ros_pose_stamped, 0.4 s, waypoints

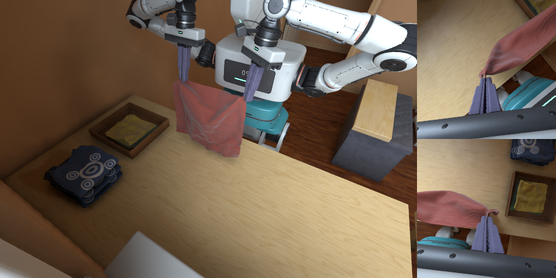R 307 -186 296, 17 -1 -98, 0 -100 0, 2. L 308 67 298, 14 -10 -98, -55 -84 1, 2. Base. Camera 874 248 690, -61 -35 -71, -50 87 0
right_pose: {position: {x: 0.3066, y: -0.1856, z: 0.2965}, orientation: {x: 0.996, y: -0.001, z: 0.088, w: 0.003}}
right_gripper: {position: 0.0024}
left_pose: {position: {x: 0.3080, y: 0.0666, z: 0.2983}, orientation: {x: 0.955, y: -0.284, z: 0.083, w: 0.028}}
left_gripper: {position: 0.0021}
base: {forward: 0.0000, left: 0.0000, turn_left: 0.000}

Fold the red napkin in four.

right_pose: {position: {x: 0.3250, y: -0.1881, z: 0.2608}, orientation: {x: 0.996, y: -0.001, z: 0.087, w: 0.002}}
right_gripper: {position: 0.0054}
left_pose: {position: {x: 0.3264, y: 0.0674, z: 0.2626}, orientation: {x: 0.955, y: -0.285, z: 0.083, w: 0.028}}
left_gripper: {position: 0.0045}
base: {forward: 0.0000, left: 0.0001, turn_left: 0.000}
